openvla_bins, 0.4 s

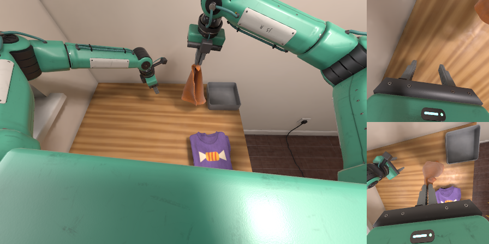R 57 -231 542, -13 37 92, 99 7 12, 4. L -157 -196 799, 9 33 94, 35 87 -34, 60. Base. Head 6 60. Camera 735, 0 -50 -87

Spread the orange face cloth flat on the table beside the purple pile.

128 128 128 128 128 128 0 128 128 128 128 128 128 139 128 128 128 128 128
